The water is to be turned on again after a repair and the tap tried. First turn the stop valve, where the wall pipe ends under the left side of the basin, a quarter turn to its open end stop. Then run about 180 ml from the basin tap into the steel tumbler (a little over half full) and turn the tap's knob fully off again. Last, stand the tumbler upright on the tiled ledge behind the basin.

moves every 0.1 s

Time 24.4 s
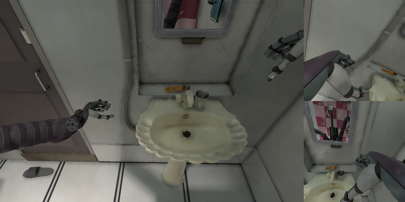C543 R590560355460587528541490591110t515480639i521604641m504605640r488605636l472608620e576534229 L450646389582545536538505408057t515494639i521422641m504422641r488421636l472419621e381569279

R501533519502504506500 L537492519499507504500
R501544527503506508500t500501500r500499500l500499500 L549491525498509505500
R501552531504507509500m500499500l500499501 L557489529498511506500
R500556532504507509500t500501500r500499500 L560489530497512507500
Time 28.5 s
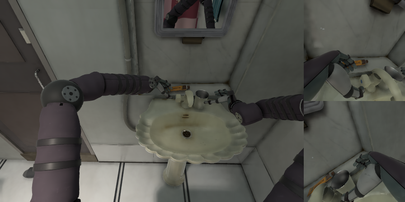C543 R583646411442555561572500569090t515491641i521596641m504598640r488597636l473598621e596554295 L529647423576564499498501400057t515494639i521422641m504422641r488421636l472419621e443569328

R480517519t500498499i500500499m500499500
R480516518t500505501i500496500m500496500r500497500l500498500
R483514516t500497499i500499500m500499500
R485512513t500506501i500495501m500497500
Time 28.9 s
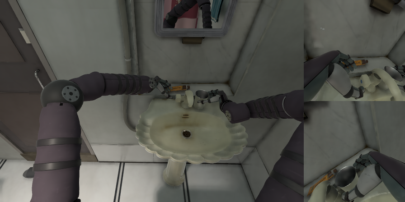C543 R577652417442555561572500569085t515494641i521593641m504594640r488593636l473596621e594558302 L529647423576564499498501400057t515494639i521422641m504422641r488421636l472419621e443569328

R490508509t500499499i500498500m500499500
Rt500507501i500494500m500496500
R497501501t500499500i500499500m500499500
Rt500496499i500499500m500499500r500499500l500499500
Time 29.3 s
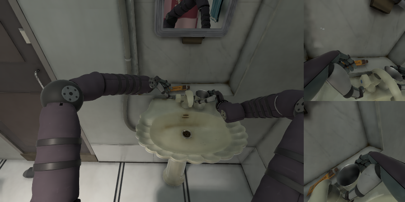C543 R574654420442555561572500569077t515498641i521588641m504592641r488593636l473596621e592560305 L529647423576564499498501400057t515494639i521422641m504422641r488421636l472419621e443569328

Rt500505498i500489500m500488500r500488500l500488500
Rt500507499
Rt500510500i500488500m500488500r500488500l500489500
Rt500499500i500499500m500497500r500493500l500493500
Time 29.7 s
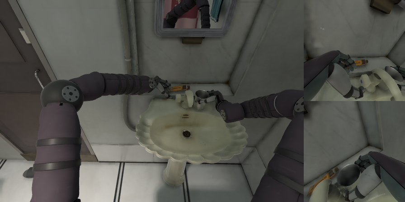C543 R574654420442555561572500569066t515499640i521580641m504580641r488581636l473584621e592560305 L529647423576564499498501400057t515494639i521422641m504422641r488421636l472419621e443569328

Rt500507500i500496499m500501499
Rt501515500i500493498m500500499
Rt501520500i500490498m500498499
Rm500496499r500497500
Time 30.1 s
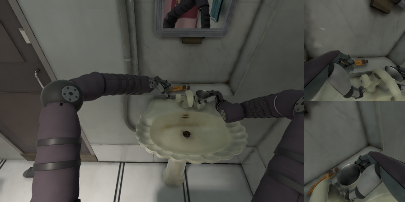C543 R574654420442555561572500569064t515502640i521581641m504581640r488578636l473579621e592560305 L529647423576564499498501400057t515494639i521422641m504422641r488421636l472419621e443569328

R500492499t500519499i499486498m500493499l500497500
R500483499
R499480499
R499485499r500497499
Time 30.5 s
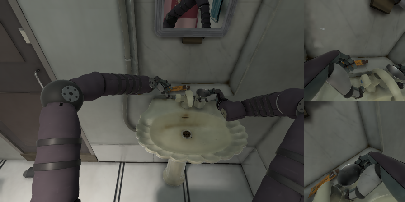C543 R574651420442555561573500569063t515502640i521580641m504580640r488577636l473576621e592558304 L529647423576564499498501400057t515494639i521422641m504422641r488421636l472419621e443569328

hold
hold
hold
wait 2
R499499488 L502501499i500501500
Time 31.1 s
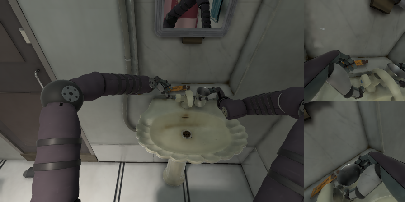C543 R574649420442555561572500569063t515502640i521580641m504580640r487577636l473576621e592558303 L529647423576564499498501400057t515494639i521422641m504422641r488421636l472419621e443569328

R499499475500501500500 L505504499t500496501i500503500m500502500r500501500l500501500
R499499458500502500500 L510508499t500499500i500501500m500501500
R499500445500503500500e499480474 L514510498t500496500i500503500m500502500r500502500l500502500
R497506438500504500500e500482475 L516512498t499500500i500501500
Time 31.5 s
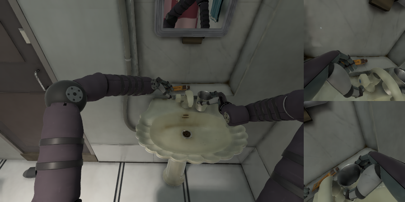C543 R574649409444555562574500568063t515502640i521580641m504580640r487577636l473576621e591553298 L531649423576564499498501400053t515492639i521424641m504423641r488422636l472420621e445570329

R493514439500504500500e501488482 L517514498t500497500i500503500m500502500r500502500l500502500
R485527452500504500500 L517514499t499500500i499500500
R477537468500504500500 L516514500t500497500i500503500r500502500
R470536487 L514512499t500502500i500499500l500501500
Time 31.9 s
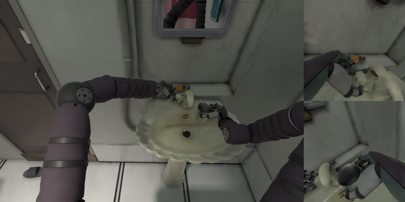C543 R571656393447555565577500564063t515502640i521580641m504580640r487577636l473576621e591551296 L537654423576564498498500400050t515490640i521426641m504425640r488424636l472422621e450573331

R467527502500502500500 L511509499t500496500i500503500m500502500r500507500l500507500
R466515512 Lt500498500i500505500m500505500r500505500l500504500
R466507517 L503501499t500490500i500512500m500512500r500512500l500512500
R470502516e469502521 Lt500491500i500512500m500512500r500512500l500512500
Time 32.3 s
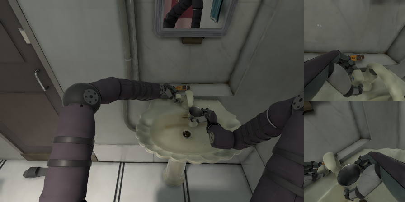C543 R560664395448555565578500563063t515502640i521580641m504580640r487577636l473576621e586555305 L540657423576564499498501400040t515486640i521432641m504431641r488431636l472428621e453575332

R477500514e457496519 Lt500492500i500511500m500512500r500511500l500512500
R486498509e461495514 Lt501493499i500504498m500500499r500502500l500502500
Lt502480495i499508495m500502497r500499500
Lt502468491i499514493m500504496r500497500
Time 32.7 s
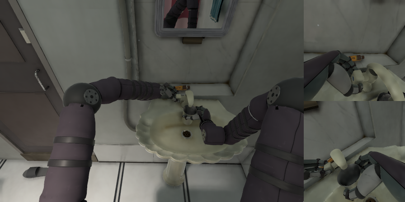C543 R555664399448555565578500563063t515502640i521580641m504580640r487577636l473576621e576554309 L540657423576564499498501400034t515484640i521436641m504435641r487439636l472437621e453574332

R499498499 Lt502470492m500507497r500502499
Lt502472493i499518495m501510497r501504499l500503500
R499499499 Lt502470492i498519494m501511497
L500499499504500499500
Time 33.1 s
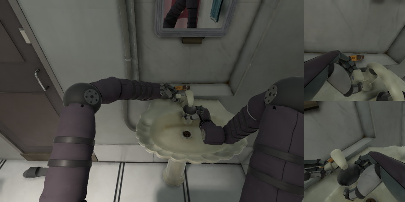C543 R555664399448555565578500563063t515502640i521580641m504580640r487577636l473576621e575554309 L540657423576565499498501400032t515483640i521436641m504435641r487438636l472439621e453574332

L500499497512500499500
L500499496520500499500m500509497
Rt499519499m500494500 L500499495524501499500
L500499495526500499500e492508504
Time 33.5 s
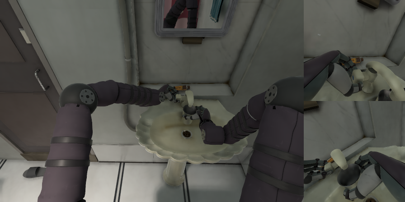C543 R555664399448555565578500563063t515502640i521580641m504580641r487577636l473576621e575554310 L540657423577563511497520402032t518482639i520434641m504435641r488440636l472439621e451575332

L500499496527500499500t499470492i500521493m500510496
L501500496528500499500
L501500496528500499500
L501500496528500499500
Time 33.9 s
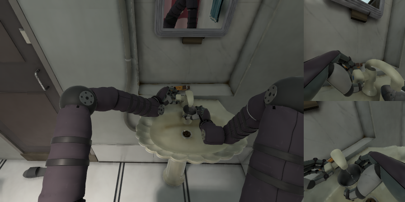C543 R555664400448555565578500563063t514502640i521580641m504580641r487577636l473576621e575554310 L540657423577557528497547412032t518482639i521435642m503436641r488440636l472439621e449578334

L501501496527500499500t497470492i499521492
L501501496523500499500
hold
L501499498508500499500
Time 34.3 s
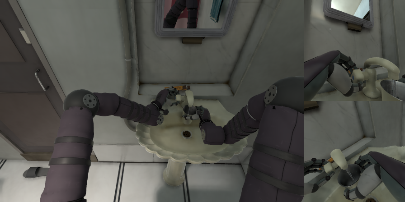C543 R555664399448555565578500563063t514502640i521580641m504580641r487577636l473576621e575554310 L540657422578549540498565424032t518482639i521435642m503436641r488440636l472439621e449584336

L501499499
hold
Lt496470492
hold
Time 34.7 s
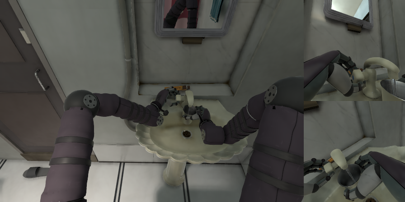C543 R555664399448555565578500563063t514502640i521580641m504580641r487577636l473576621e575554310 L540657422578548540498566425032t517482639i521435642m503436641r488440636l472439621e449585336

hold
hold
Lt495470492r500502500
hold
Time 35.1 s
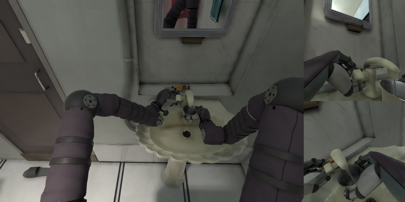C543 R555664399448555565578500563063t514502640i521580641m504580641r487577636l473576621e575554310 L540657422578548540498566425032t517482639i521435641m503436641r488440636l472439621e448585336

hold
L501499500502500500500
Rt501519498m501494498
hold
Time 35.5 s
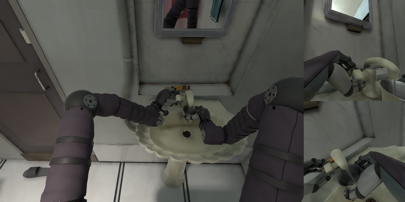C543 R555664400448555565578500563063t515502640i521580641m504581641r487577636l473576621e575554310 L540657422578548541498566425032t517482639i521435641m503436641r488440636l472439621e449585336

hold
Lt494470492
hold
hold
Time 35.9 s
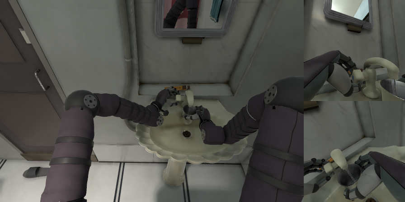C543 R555664400448555565578500563063t515503640i521581641m504581641r487577636l473576621e575554310 L540657422578548541498567425032t516482639i521435641m503436641r488440636l472439621e449585337

hold
hold
hold
hold
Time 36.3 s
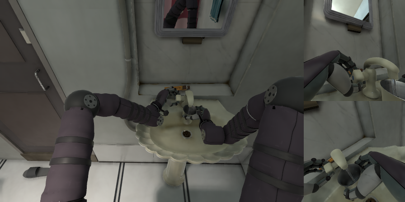C543 R555664400448555565578500563063t515503640i521581641m504581641r487577636l473576621e575554310 L540657422578548541498567425032t516482639i521435641m503436641r488440636l472439621e449585337

hold
Lt493470491m501510495
hold
hold
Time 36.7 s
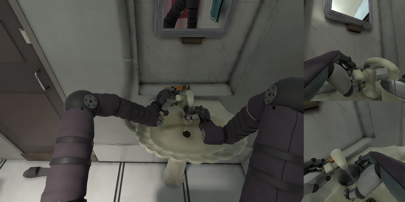C543 R555664400448555565578500563063t515503640i521581641m504581641r487577636l473576621e575554310 L540657422578548541498567425032t516482639i521435641m504436641r488440636l472439621e449585337

hold
hold
hold
hold
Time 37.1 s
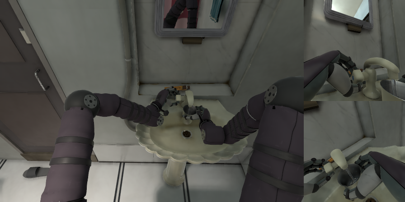C543 R555664400448555565578500563063t515503640i521581641m504581641r487577636l473576621e575554310 L540657422578548541498567425032t516482639i521435641m504436641r488440636l472439621e449585337

hold
hold
hold
hold
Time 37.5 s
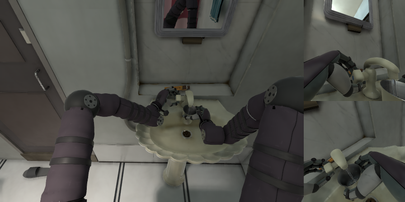C543 R555664400448555565578500563063t515503640i521581641m504581641r487577636l473576621e575554310 L540657422578548541498567425032t516482639i521435641m504436641r488440636l472439621e449585337

hold
hold
hold
Lt492470492r500501500
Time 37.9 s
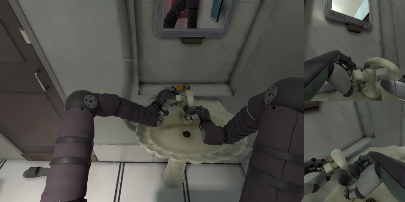C543 R555664400448555565578500563063t515503640i521581641m504581641r487577636l473576621e575554310 L540657422578548541498567425032t516482639i521435641m504436641r488440636l472439621e449585337

hold
hold
hold
hold
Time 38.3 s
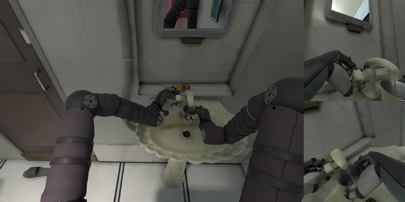C543 R555664400448555565578500563063t515503640i521581641m504581641r487577636l473576621e575554310 L540657422578548541499567425032t515483639i521436641m504436641r487440636l472439621e449585337

hold
hold
Rt501518499m500493499r501497500
hold
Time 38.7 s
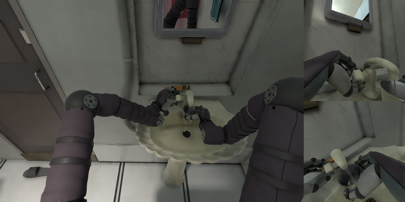C543 R555664400448555565578500563063t515502640i521581641m504581641r488577636l473576621e575554310 L540657422578548541499567425032t515483639i521436641m504436641r487440636l472439621e449585337

hold
hold
hold
hold
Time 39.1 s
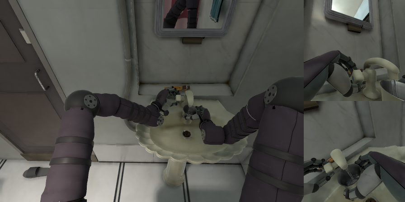C543 R555664400448555565578500563063t515502640i521581641m504581641r488577636l473576621e575554310 L540657422578548541499567425032t515483639i521436641m504436641r487440636l472439621e449585337

hold
hold
hold
hold
